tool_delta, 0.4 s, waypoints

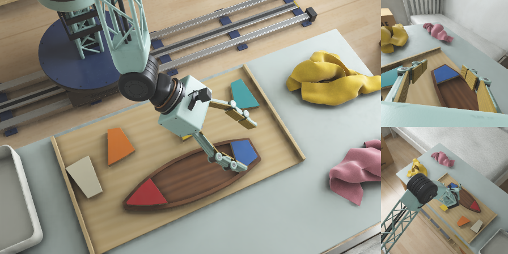R 176 932 414, 78 58 -23, -27 -1 -96, 117. Camera 1804, 3 89 45, 100 -4 0

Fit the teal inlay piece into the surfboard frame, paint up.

R491341462538501474502
